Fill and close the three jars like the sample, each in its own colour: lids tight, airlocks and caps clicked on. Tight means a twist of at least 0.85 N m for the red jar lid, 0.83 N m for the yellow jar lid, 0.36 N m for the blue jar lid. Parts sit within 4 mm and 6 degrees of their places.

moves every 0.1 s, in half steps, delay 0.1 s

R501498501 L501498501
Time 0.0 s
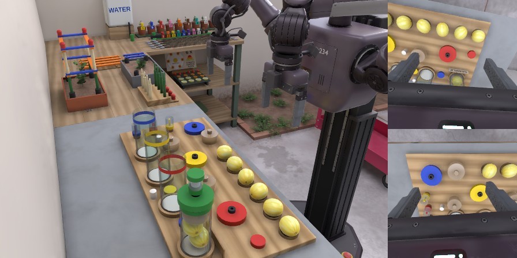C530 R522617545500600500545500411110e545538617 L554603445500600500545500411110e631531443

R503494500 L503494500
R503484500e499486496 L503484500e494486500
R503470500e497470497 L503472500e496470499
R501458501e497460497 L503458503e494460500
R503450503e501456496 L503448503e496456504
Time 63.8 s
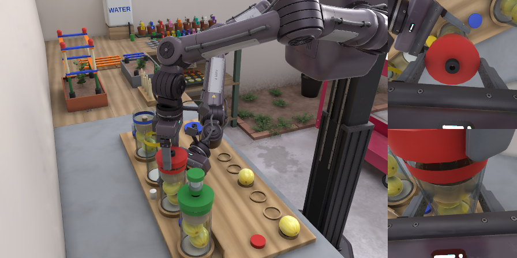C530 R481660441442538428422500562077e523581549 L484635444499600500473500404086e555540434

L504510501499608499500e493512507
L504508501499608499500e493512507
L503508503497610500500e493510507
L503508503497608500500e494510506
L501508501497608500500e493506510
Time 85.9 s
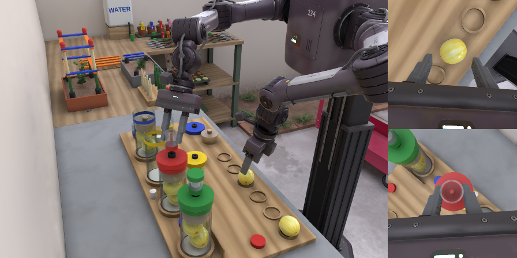C530 R484621443480587454408500540033e520560545 L543662470480597516562500578066e590558402

R503504503
R503504503
R501508504
R501514504
R501516504
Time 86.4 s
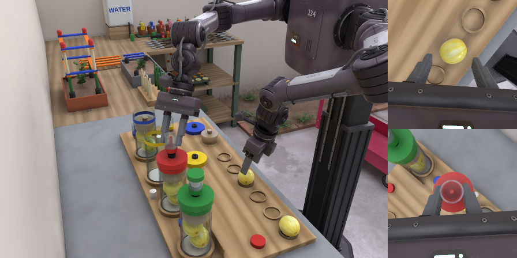C530 R484623443480587454408500540033e521561545 L543662470480597516562500579066e590558402

R503514503
hold
R501504504
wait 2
R501512504
R501520504
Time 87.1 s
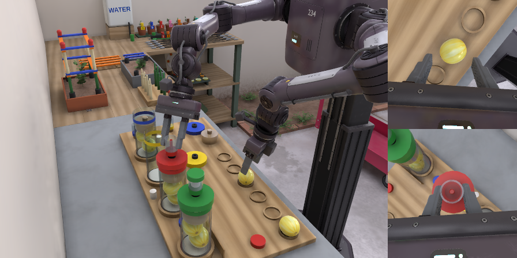C530 R484625443480587454408500540033e521562545 L543662470480597516562500579066e590558402

R501526504
R501532504
R501536504
hold
R500536503
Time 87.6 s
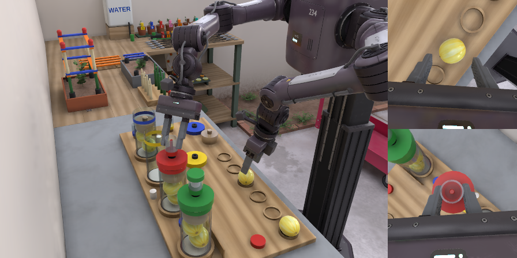C530 R484625443479586453408500540033e520563546 L543662470479597516562500578066e590558402

R501534504
R501524504
R501512504
R501504504
R501498504
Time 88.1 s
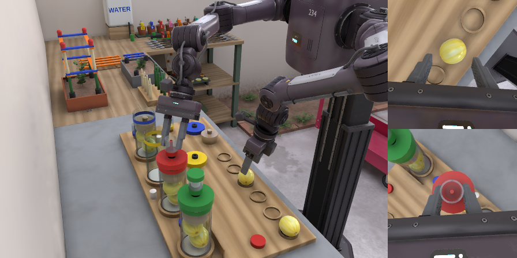C530 R484625443480586453408500540033e521563545 L543662470480597516562500579066e590558402

R501496504
hold
hold
hold
hold
R503498506
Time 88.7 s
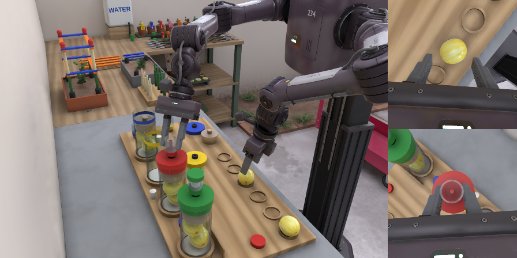C530 R483625442480586454408500540033e520562546 L543662470480597516562500579066e590558402

R504500504500500500513
hold
hold
hold
hold
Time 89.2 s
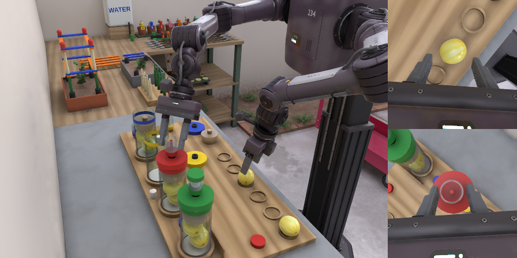C530 R484626443480586454408500540046e520563546 L543662470480597516562500578066e590558402

hold
R507478516 L499528507
R511460528 L496556513
R511462545501500499500 L496554513
R512474561503500497540 L494538508500500500497
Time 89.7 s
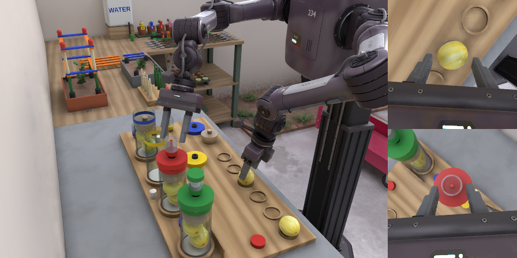C530 R485620446480587454408500540046e519561549 L542670471480597516562500578066e587561404

R515490589506500497540 L497520506
R518502615510500496540 L501506504
R518510629514500494540
R519516630516500493540e488490590
R518526629516500493533e493470586 L501500501500500500497e503508500
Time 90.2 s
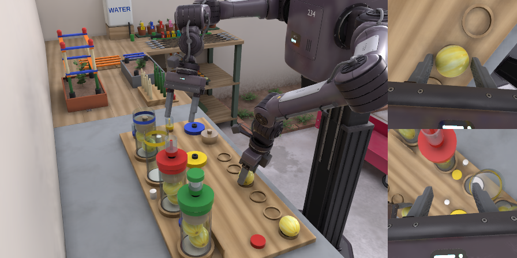C530 R489620474483591461408500540073e512561571 L541674472480597516562500579063e584564405

R518534626518500493500e501462581 L500500500
R518544626520500492500e505472574 L503498500500500500497
R515546623518500490500e510484569 L500496500
R516552622518500490500e511490562 L501500501500500500497
R516554619520500492500e512494558
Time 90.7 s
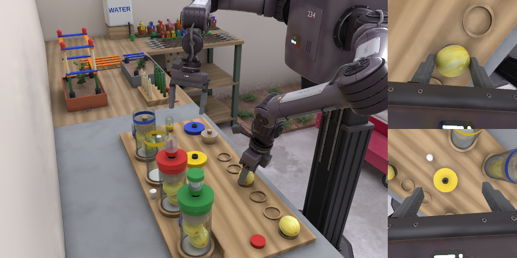C530 R493631508490597477408500540099e513554594 L541674472480597516562500578056e585566404

R516558616520500492500 L501500501499500501497
R516562616517500492500
R514560613516500493500
R516564613516500493500
R515562609514500494500 L501498501500500500497
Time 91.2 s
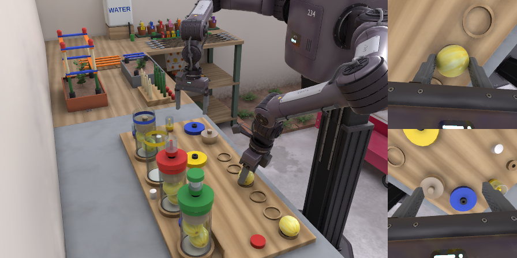C530 R497647540497600493408500540099e518557611 L541674472479597516562500578054e585565405

R514558599513500496500
R511546576
R508530548503500500500
R506514523
R503502506
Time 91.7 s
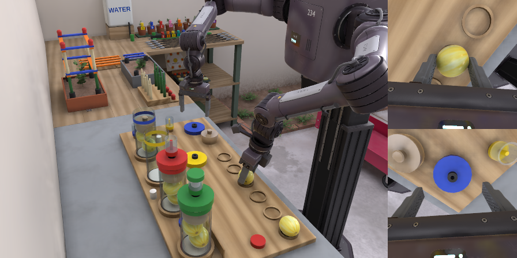C530 R500660560500600500408500540099e525561623 L541674472480597516562500578053e585565405

hold
hold
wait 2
R501498499
R500498497
hold
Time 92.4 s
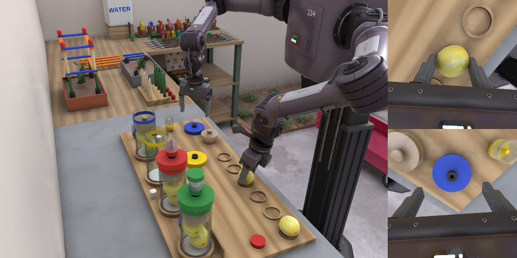C530 R500660560500600500408500540099e525561623 L541674472480597516562500578053e585565405

hold
hold
L499482501
L496468501
L490462504500498500500
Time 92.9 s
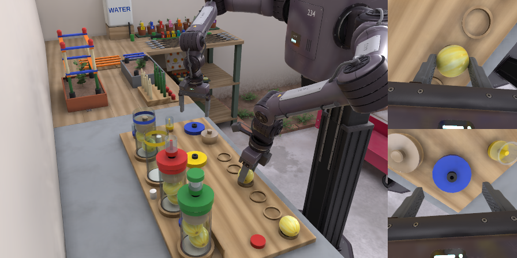C530 R500660560500600500408500540099e525561623 L541671472479597516562500579053e585565405

L484464504
L480464506500496500500
L479460507500494500500
L465442510500490500500
L450422512500486500500e469462517
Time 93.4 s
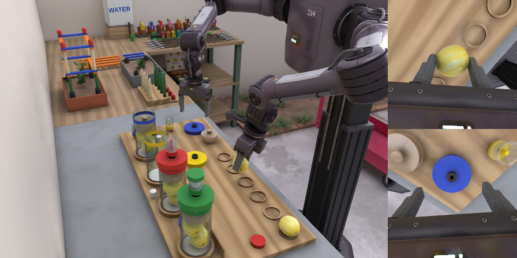C530 R500660560500600500408500540099e525561623 L535661474479597515559500581053e584560405

L439408515500482500500e465454521
L431402518500478500500e459454527
L425406518500476500500e456456532
L418410519500476500500e450454544
L411420521500476500500
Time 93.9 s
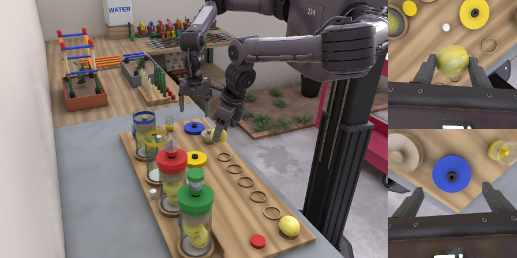C530 R500660560500600500408500540099e525561623 L516636478477597511542500591053e574549411

L401430522499476501500
L394450521499478501500
L388470515501478501500
L387494499501480501500
L394510487499484501500
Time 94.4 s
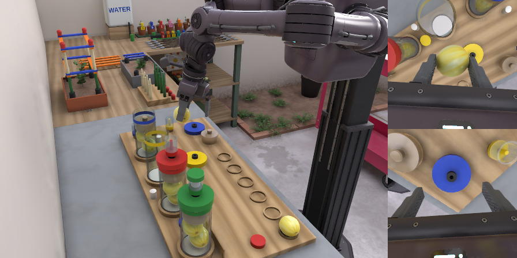C530 R500660560500600500408500540099e525561623 L487622483475597506521499598053e559541428

L424518480499492501500
L453518481500496503500
L480510486
hold
L503500497
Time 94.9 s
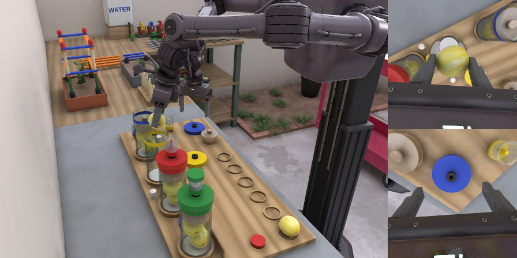C530 R500660560500600500408500540099e525561623 L471626480474597504514500599053e551545439

hold
L503502497
L507510496
L510518493
L509522494
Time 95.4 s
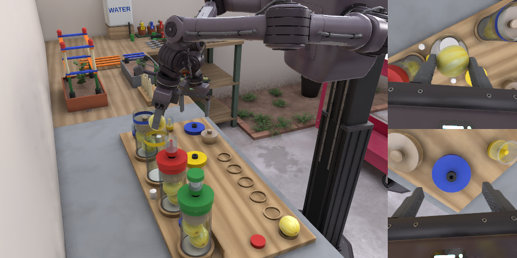C530 R500660560500600500408500540099e525561623 L471628480474596504515500599053e551545438

L504522496
L503518497
L503512500500500500511
L503506500
hold
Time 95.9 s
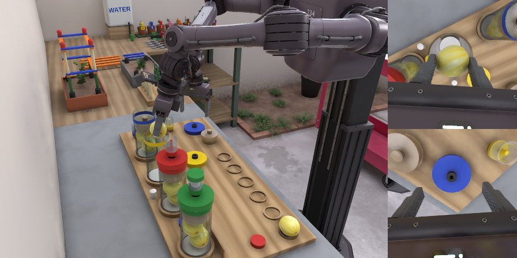C530 R500660560500600500408500540099e525561623 L472633479474597504515500599053e551548438

hold
hold
hold
hold
L504498499
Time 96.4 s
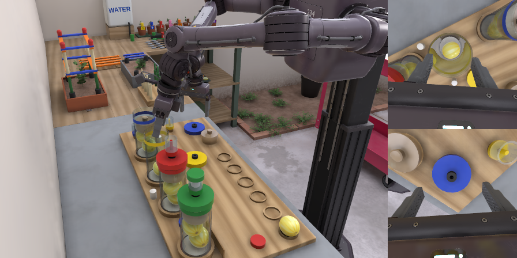C530 R500660560500600500408500540099e525561623 L472633479474597504514500599064e551548438

L506498497
hold
hold
hold
R503524497 L514480494501498504500
R503550494e487516479 L527464487503496511540
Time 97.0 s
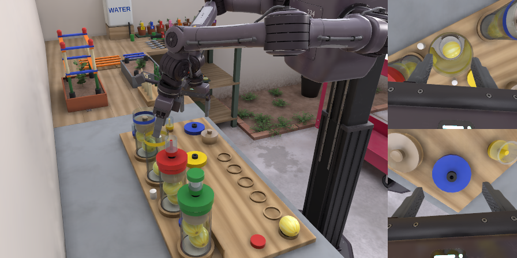C530 R500660560500600500408500540099e525561623 L472633479474597504514500599064e551548438

R506560494 L543458475503492525500e554498421
R504558496500500500500 L555460465504486541500e580526396
R504550499 L561458459503484551500e597540396
R501536499500500500475 L564456456501484552500e599530413
R501522501 L557462466501486541500e584516440
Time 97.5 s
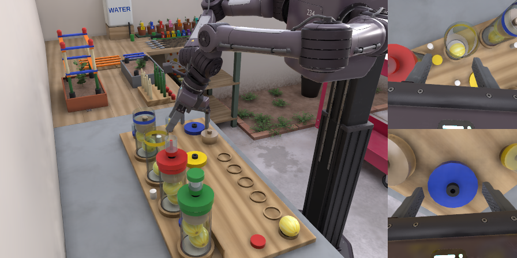C530 R500675559500600500408500540099e523567618 L483623472447585502505500600075e569551415

L543474478500492525500e557508464
R501502501 L524488490500496511500e533504485
L508496497
L503500500500500500500
hold
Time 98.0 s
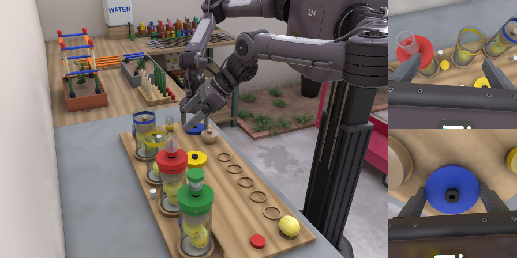C530 R500678559500600500408500540086e522568617 L493616466430571498497500600104e583553405

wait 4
L501498501
hold
L501500501
hold
hold
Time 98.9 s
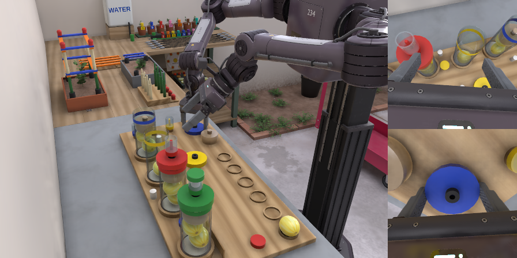C530 R500678559500600500408500540085e522568617 L492617466430571498497500600104e583553405

R501494499
R499468496500496500500
R493438490500492500500 L504500504
R485412476500486500500 L508512525500500503500
R475396463500478500500 L511528551499500507500
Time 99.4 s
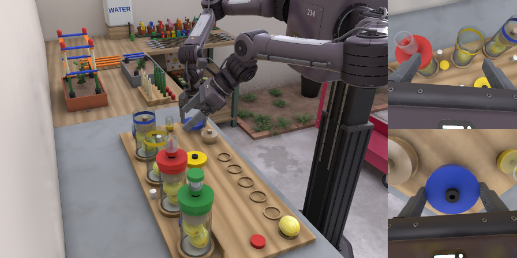C530 R499669558500600500407500536085e522566618 L493617467429571498497500600104e583553405

R468390453500470500500 L508546576500500514500
R465392448500466500500e475430449 L501560595500500520500e432540548
R461398443500464500500e476410433 L490564600498500524500e423540562
R455402438500464500500e482408422 L475564597498500527500e418528576
R451412430500464500500e486428412 L460566590500500528500
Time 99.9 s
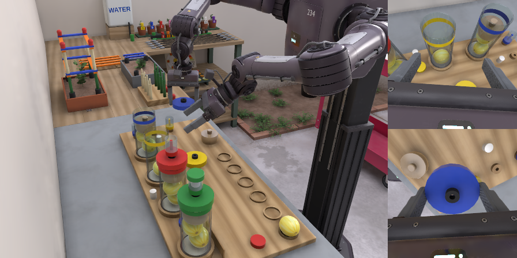C530 R488640543500600500400500506085e518548609 L492632490419558498497500600104e567561416

R447422423500462500500e491442402 L447564583500500528500
R437444416500464500500e493456385 L435558573498502524500
R428464413500468503500e495482373 L429552565500502520500
R425490425500472503500e496516380 L442538544500500514500
R424512440500478500500 L462524527
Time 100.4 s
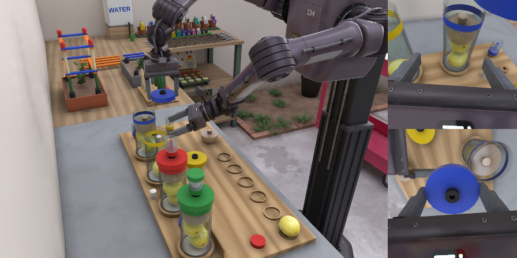C530 R470625522501600500404501473085e516534581 L476649511408539497497500600104e547566446

R434518456499484501500 L479512513500502503500
R452518471500490503500 L493502504501502501500
R473512487
R492504497499500501500
hold
